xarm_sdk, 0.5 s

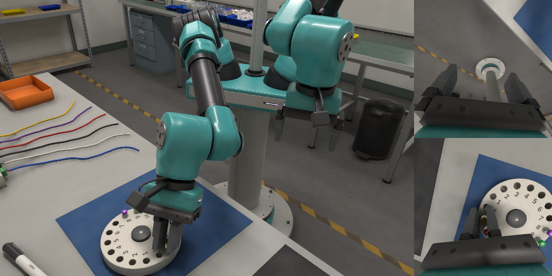R 900 61 42, 47 2 -88, 4 -100 0, 16. L 654 257 162, 0 0 -100, 0 -100 0, 94. Camera 1232 265 500, -79 -30 -53, -36 93 0
right.set_servo_cartesian([899.6, 61.5, 41.9, 179.9, -27.9, 2.2])
right.set_gripper_position(145)
left.set_servo_cartesian([654.3, 257.2, 162.3, 180.0, 0.0, 0.0])
left.set_gripper_position(850)

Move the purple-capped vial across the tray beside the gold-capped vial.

right.set_servo_cartesian([899.5, 60.3, 51.7, 179.9, -27.9, 2.0])
right.set_gripper_position(170)
